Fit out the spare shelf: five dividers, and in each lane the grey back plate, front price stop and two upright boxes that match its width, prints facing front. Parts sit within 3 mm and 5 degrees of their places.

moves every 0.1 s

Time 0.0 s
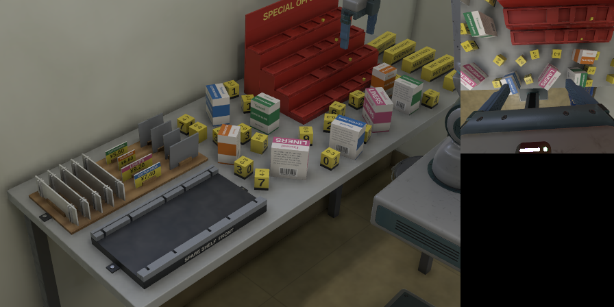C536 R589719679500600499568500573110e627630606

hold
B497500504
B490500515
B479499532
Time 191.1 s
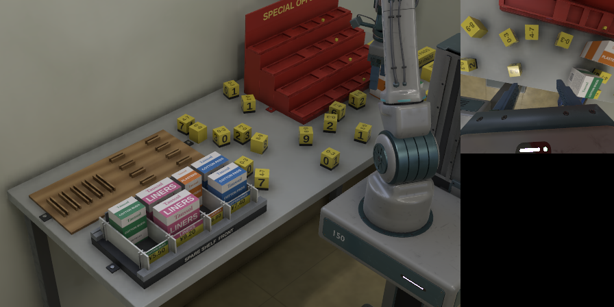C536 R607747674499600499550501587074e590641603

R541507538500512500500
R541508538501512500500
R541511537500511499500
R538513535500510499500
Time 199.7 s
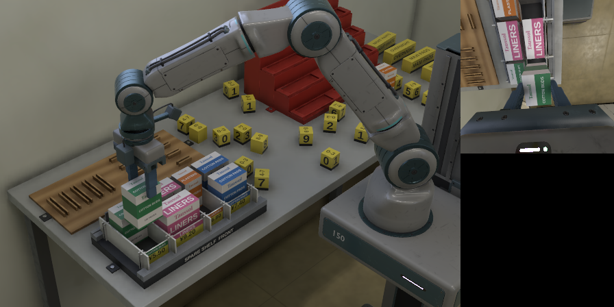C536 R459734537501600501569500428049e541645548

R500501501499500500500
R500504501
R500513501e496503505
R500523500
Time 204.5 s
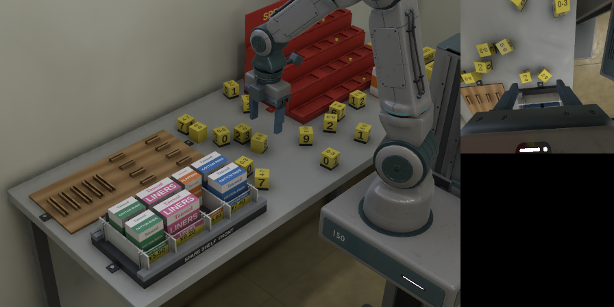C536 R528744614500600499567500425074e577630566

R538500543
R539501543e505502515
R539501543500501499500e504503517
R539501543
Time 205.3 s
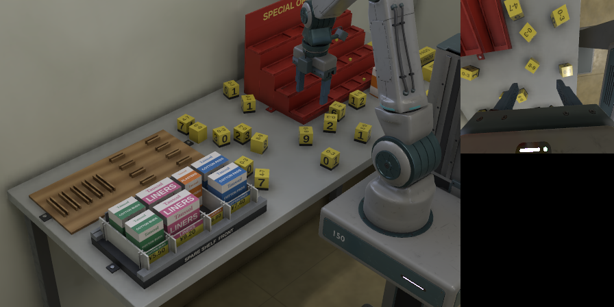C536 R559744649500600499565500424074e579633580

R538502543
R538502542e503511530
R539503542500501499500e505512532
R539503543
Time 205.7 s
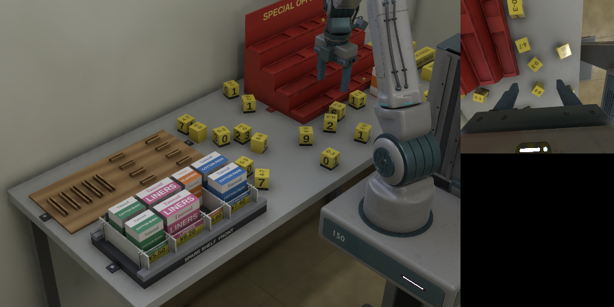C536 R575745667500600499565499424074e580637592

R538504543
R538504542
R538504542501501500500
R538504543
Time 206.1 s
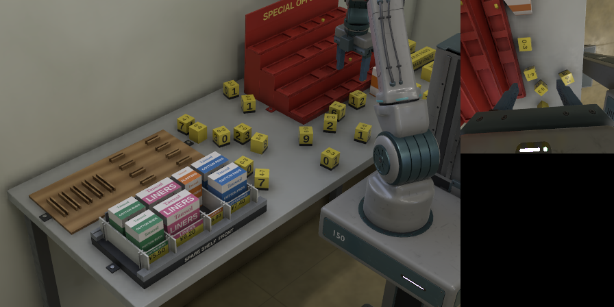C536 R590747684500600500564500423074e582644606

R538505543
R538506542500501500500
R538507542e520529535
R538508542
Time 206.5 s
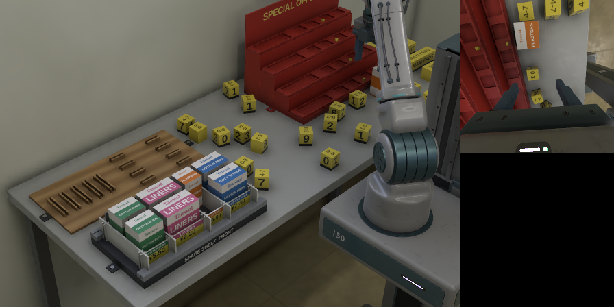C536 R605749701500600499563499423074e588655620

R538510541
R535513539
R527515531
R519515521
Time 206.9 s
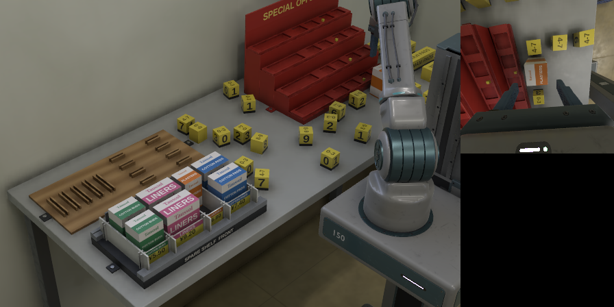C536 R618755716500600499563499423074e597670633

R510510510
hold
R500500501
R499499500500501500500
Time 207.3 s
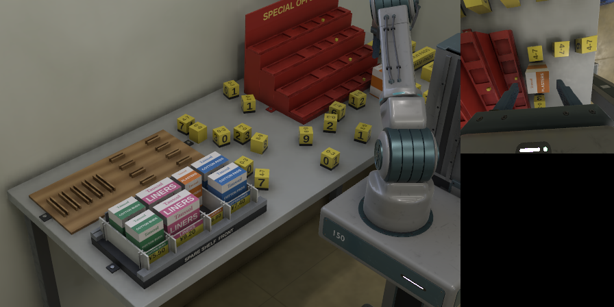C536 R620757717500600500563500423074e599674636

hold
hold
R500505499500501500497
R500510499501502500500
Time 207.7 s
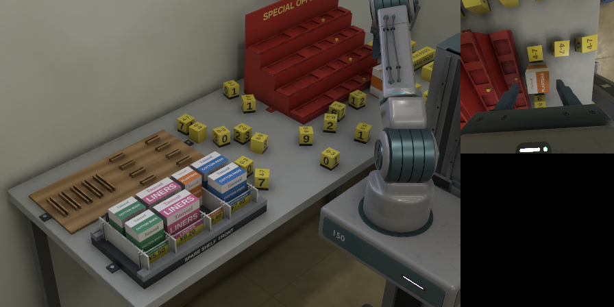C536 R619758717500600499562500422071e598674636

R500515500501502500497
R500516500500501500497
R500515500
R501512500500500500497
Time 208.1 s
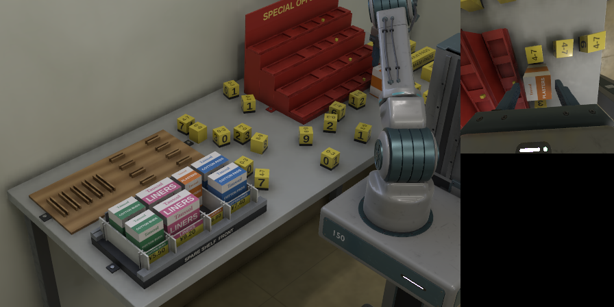C536 R619764717500600499561500421065e598676637

hold
R500502499500500500497
hold
R500500500500500500497
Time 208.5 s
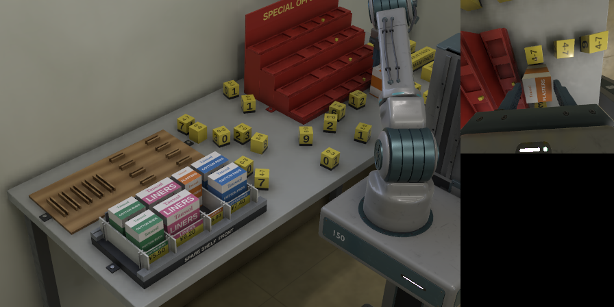C536 R619765717500600500561500421059e598677637

hold
R500499500500500500497
hold
R500500500500500500497
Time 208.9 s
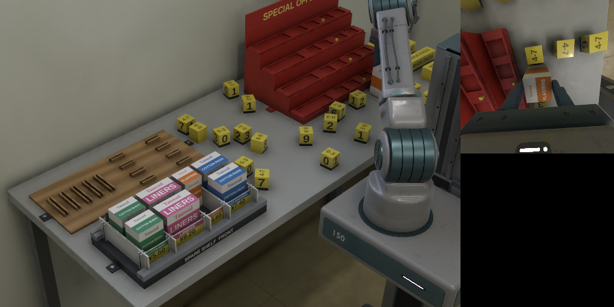C536 R619765717500600500561500421053e598677637

hold
R500500500500500500497
hold
R500500500500500500497
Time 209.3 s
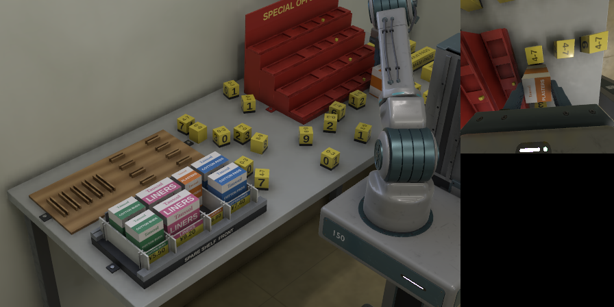C536 R619765717500600500561500421050e598677637

hold
R500500500500500500497
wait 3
R500484499
R500468499
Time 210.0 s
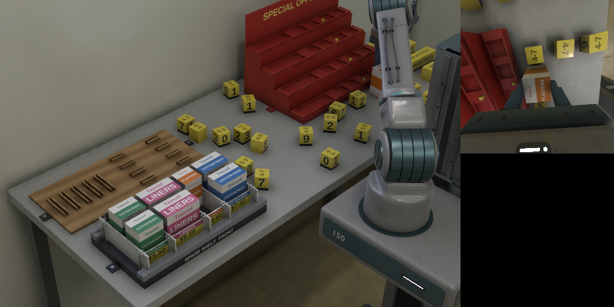C536 R619763717500600499561500421049e598676637

R500458499
R497461496
R489467488
R479473477
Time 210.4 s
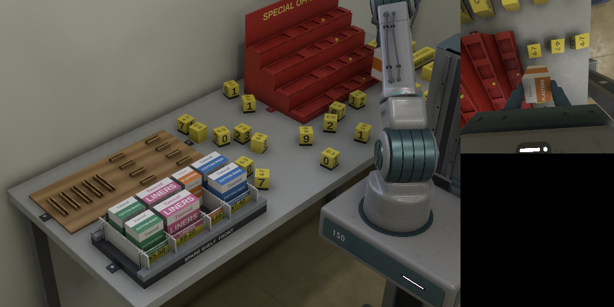C536 R618748715500600500561500421049e597668632

R470478466
R466481460500499499500
R463485457e483462461
R462487457500499500500
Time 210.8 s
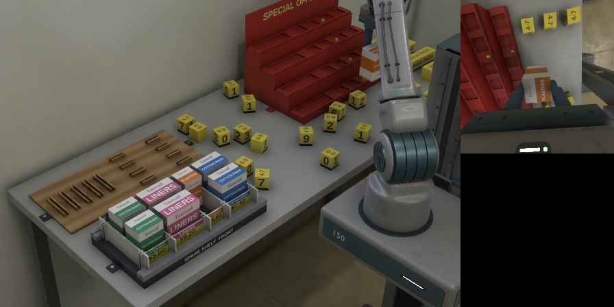C536 R605740700501600500562500421049e589653618

R462488457
R463489457499499500500
R462490456499499500500
R462491456
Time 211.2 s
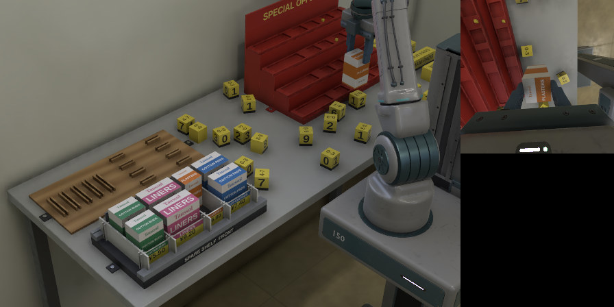C536 R590736683501600500563500422049e584641602

R462491456500499500500
R462492456
R462493457499499500500
R462493456499499501500
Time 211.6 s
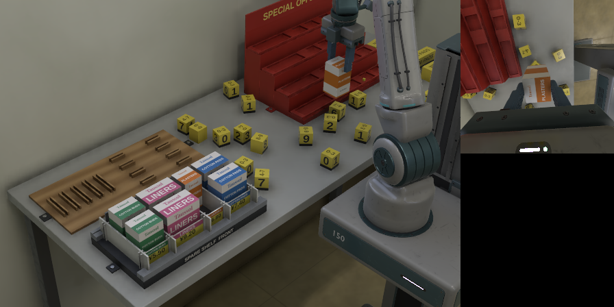C536 R575732665501600500564500423049e582634586

R461493456
R461493456500499500500
R461494456
R462495456499499500500
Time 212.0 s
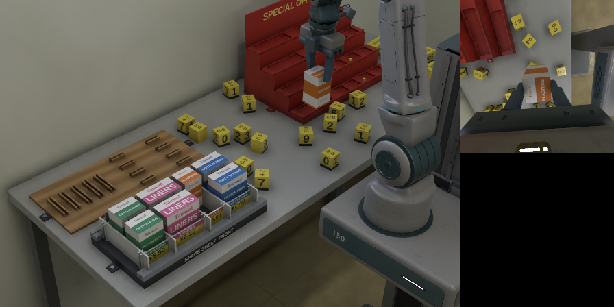C536 R559730647501600500565500424049e584630573

R462496456499499501500
R462496456
R461496456500499500500
R461496456
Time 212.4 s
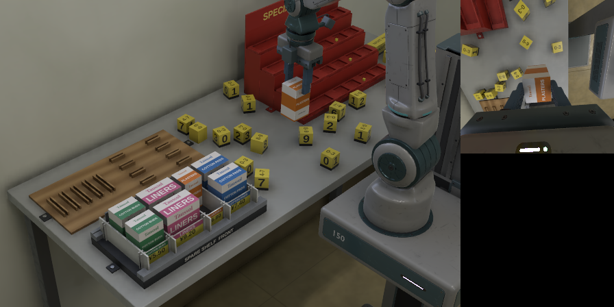C536 R544728629501600500565500424049e587628565

R461496456500498500500
R462497456
R462498456
R461498456499499501500
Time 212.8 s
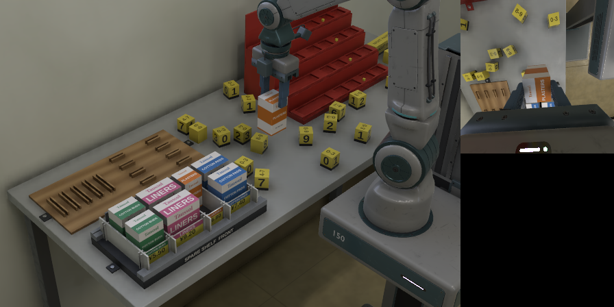C536 R528727611501600501567500425049e588628560

R461499456
R461499455
R462500455500499500500
R462501455
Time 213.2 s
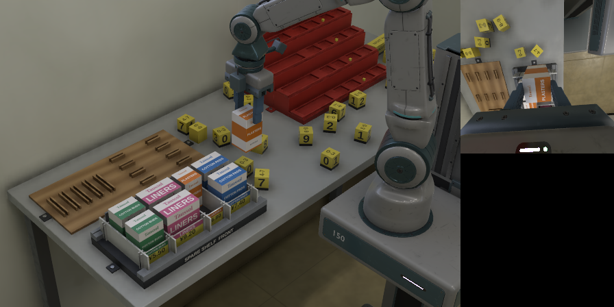C536 R513727593501600500568500426049e584628559

R461502456499499500500e480504503
R462504456e477505504
R463506458499499501500
R466509460
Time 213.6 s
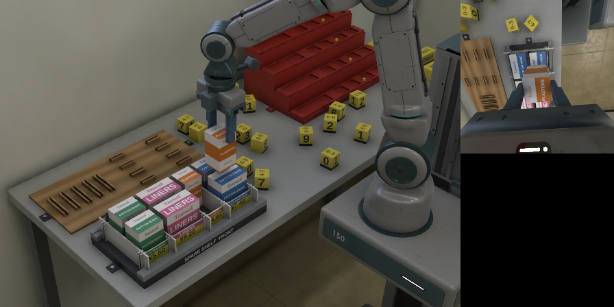C536 R498728575501600500568499427049e574630560

R474513470500499500500
R484516482
R493511492
hold
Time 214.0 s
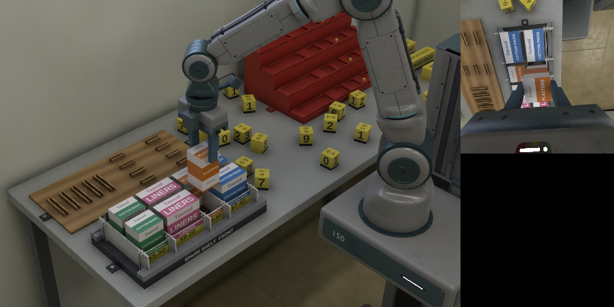C536 R490734566501600500569499428049e566632560

hold
R500500501
hold
R500501501
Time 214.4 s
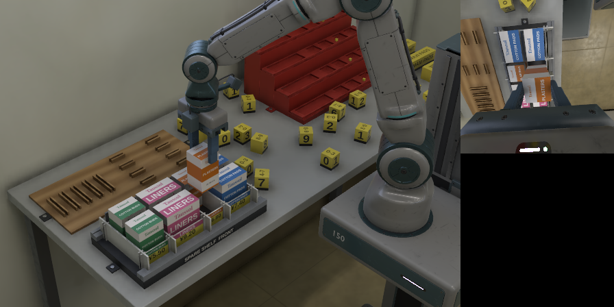C536 R490734566501600500569499428049e566632560

R500502501
R500508501
R500517500
R500528500
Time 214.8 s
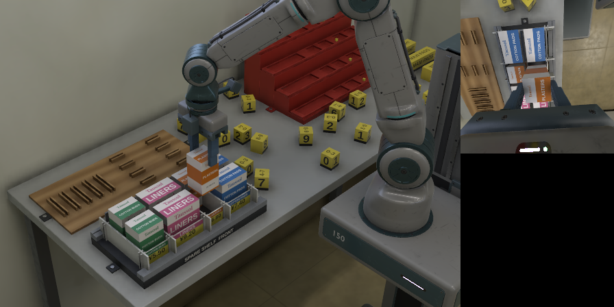C536 R490737566501600500569499428049e565633560

R500536500
R500539500
R500538500e479510507
R500531499e482509506
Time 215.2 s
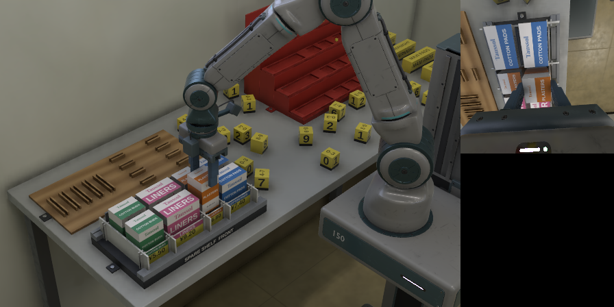C536 R490752566501600500569499428049e556637562

R500523500e487507504
R500514500e492504502
R501508500
R500504500
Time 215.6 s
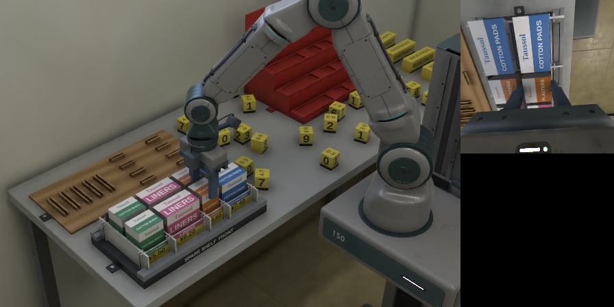C536 R490759566501600500569499428049e552639563

hold
hold
R500501500500501500503
hold
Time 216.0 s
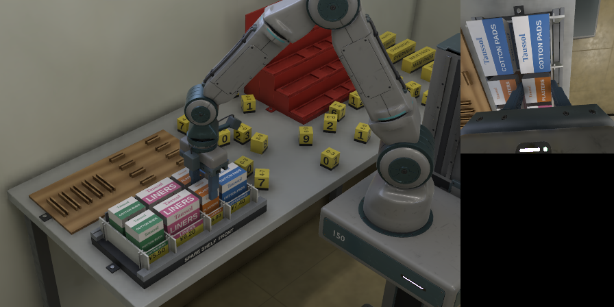C536 R490759566501600500569499427053e552639563

hold
hold
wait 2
R500493500
R500485500
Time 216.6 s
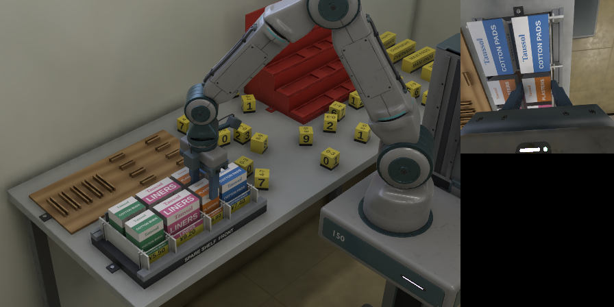C536 R490758566501600500568499427052e552639563

R500476500
R500471500500500500533
R500465500
R500463500500500500540
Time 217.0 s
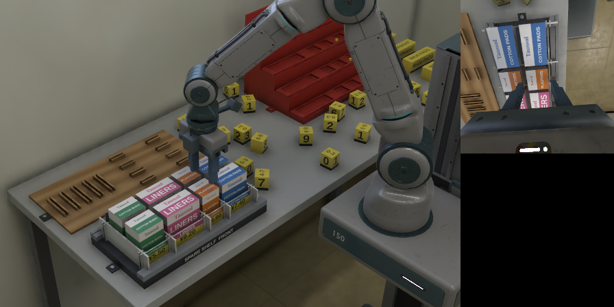C536 R490745566501600500568500427052e559635562

R500464500500500500540
R500467500500500500540
R500474500500500500532
R500482500
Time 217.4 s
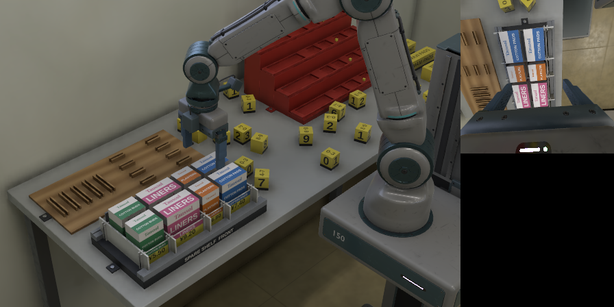C536 R490733566500600500568500427110e566632560

R500491500
hold
hold
hold
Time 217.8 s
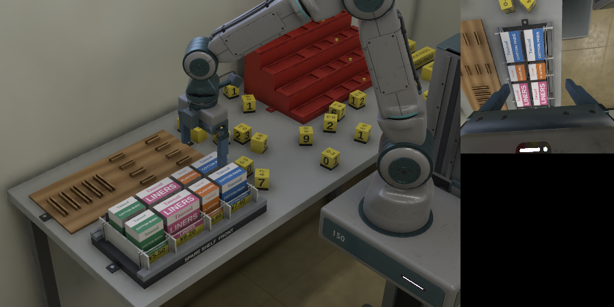C536 R490732566501600500568500427110e567632559

hold
hold
hold
hold
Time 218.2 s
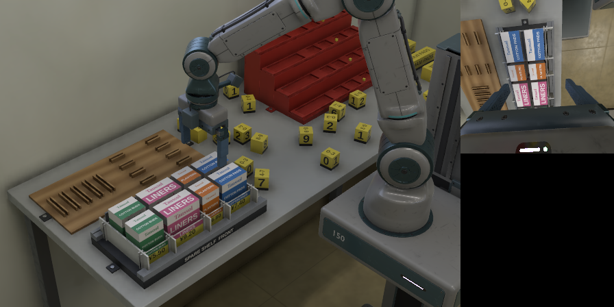C536 R490732566501600500568500427110e567632559

hold
hold
hold
hold
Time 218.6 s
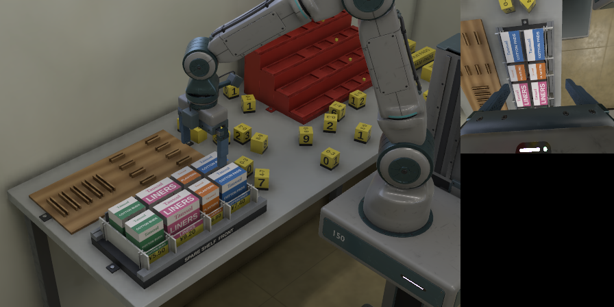C536 R490732566501600500568500427110e567632559

done
